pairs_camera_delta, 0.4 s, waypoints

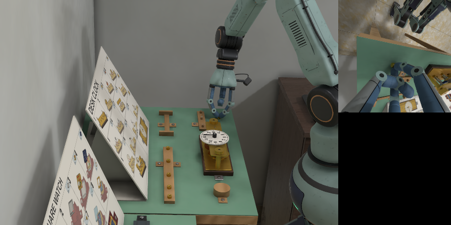R 167 3 1876, -11 99 13, -18 11 -98, 12, tips 0 27 99, 7 3 146, -7 3 146. Base. Camera 1687, 4 -89 -46

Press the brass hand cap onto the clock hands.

position x=-1 y=+2 z=-2 grip=-2 thumb thumb_x=+0 thumb_y=+0 thumb_z=-2 index index_x=-1 index_y=+0 index_z=+0 middle middle_x=+1 middle_y=+0 middle_z=+0 | base forward=+0 left=+0 turn_left=+0.0
